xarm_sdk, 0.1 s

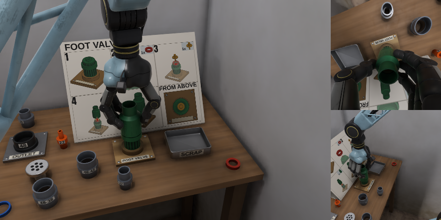R 583 208 125, 0 0 -100, -55 83 0, 51, tips 0 -34 175, 30 26 176, 0 41 178, -30 25 176. Camera 163 -248 548, 65 53 -55, 63 -78 0
arm.set_servo_cartesian([582.9, 208.1, 124.9, -179.8, 0.1, -146.5])
arm.set_gripper_position(284)
arm.move_thumb(0.0, -33.6, 175.2)
arm.move_index(30.3, 25.8, 176.3)
arm.move_middle(0.0, 40.6, 177.9)
arm.move_ring(-30.3, 25.2, 176.2)

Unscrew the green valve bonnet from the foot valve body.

arm.set_servo_cartesian([583.5, 210.2, 125.8, -179.8, 0.1, -121.5])
arm.set_gripper_position(200)
arm.move_thumb(0.0, -5.5, 165.0)
arm.move_index(30.3, 17.9, 173.4)
arm.move_middle(0.0, 17.2, 172.9)
arm.move_ring(-30.3, 18.1, 174.2)
